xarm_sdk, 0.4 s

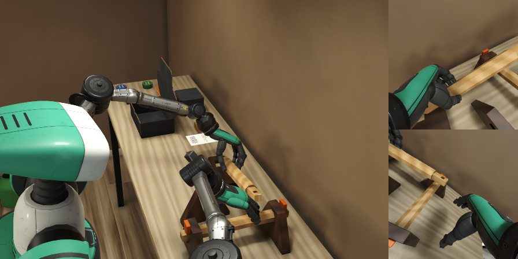R 492 19 203, 0 -1 -100, 100 0 0, 96, tips 15 -12 123, 21 106 124, 4 106 125, -13 107 122, -28 104 102. L 617 317 149, -5 -42 -91, -99 15 -1, 32, tips 17 -23 124, 21 -70 125, 4 -69 125, -13 -68 122, -27 -65 109. Base. Camera 111 -814 1022, 27 82 -51, 95 -31 0
right.set_servo_cartesian([492.0, 18.9, 203.5, 179.9, 0.5, 90.1])
right.set_gripper_position(850)
right.move_thumb(14.9, -12.0, 123.1)
right.move_index(21.1, 105.6, 124.2)
right.move_middle(3.9, 106.3, 125.3)
right.move_ring(-12.6, 106.7, 121.6)
right.move_little(-28.2, 104.4, 102.2)
left.set_servo_cartesian([617.4, 317.3, 149.3, -179.3, -24.9, -99.0])
left.set_gripper_position(283)
left.move_thumb(16.5, -22.8, 124.4)
left.move_index(20.8, -70.1, 125.3)
left.move_middle(3.9, -69.4, 125.4)
left.move_ring(-12.5, -68.1, 121.6)
left.move_little(-27.0, -65.2, 108.9)
base.move(0.0, 0.0, 0.0)

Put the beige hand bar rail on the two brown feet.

right.set_servo_cartesian([492.2, 19.8, 202.9, 179.9, 0.5, 90.1])
left.set_servo_cartesian([618.0, 318.4, 150.8, -179.3, -24.9, -99.0])
left.set_gripper_position(153)
left.move_thumb(15.4, -52.8, 114.4)
left.move_index(20.3, -51.0, 119.8)
left.move_middle(3.8, -61.7, 122.8)
left.move_ring(-12.1, -64.0, 120.6)
left.move_little(-27.2, -64.4, 108.9)
base.move(0.1, -0.1, 0.0)
